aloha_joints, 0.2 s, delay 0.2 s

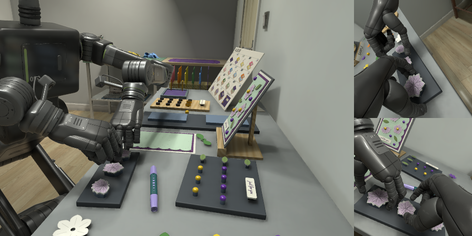R joints 71 55 -60 103 84 -45 13, 559 -155 53, 2 41 -91, 84 49 24, 16, tips 15 25 124, 16 68 125, 6 44 70, -10 41 63, -22 40 56. L joints 83 18 -75 91 71 -60 5, 524 -78 24, 3 -5 -100, -42 91 -6, 65, tips 15 -6 125, 24 -87 125, 6 -85 125, -10 -40 66, -22 -39 59. Torso joints 180. Base. Camera 956 -508 325, -50 80 -32, 84 54 3
[1.448, 0.318, -1.301, 1.591, 1.234, -1.043, 0.086, 0.68, 0.015, -0.006, 0.125, 0.024, -0.087, 0.125, 0.006, -0.085, 0.125, -0.010, -0.040, 0.066, -0.022, -0.039, 0.059, 1.231, 0.964, -1.050, 1.792, 1.470, -0.785, 0.230, 0.17, 0.015, 0.025, 0.124, 0.016, 0.068, 0.125, 0.006, 0.044, 0.070, -0.010, 0.041, 0.063, -0.022, 0.040, 0.056, 0.180, 0.000, 0.000, 0.000]

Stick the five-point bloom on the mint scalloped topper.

[1.446, 0.315, -1.308, 1.581, 1.240, -1.054, 0.083, 0.66, 0.015, -0.007, 0.125, 0.024, -0.087, 0.125, 0.006, -0.083, 0.126, -0.010, -0.041, 0.066, -0.021, -0.039, 0.060, 1.097, 1.041, -1.044, 1.861, 1.455, -0.498, 0.134, 0.18, 0.015, 0.025, 0.124, 0.015, 0.069, 0.125, 0.006, 0.044, 0.073, -0.010, 0.041, 0.065, -0.021, 0.040, 0.059, 0.180, 0.000, 0.000, 0.000]
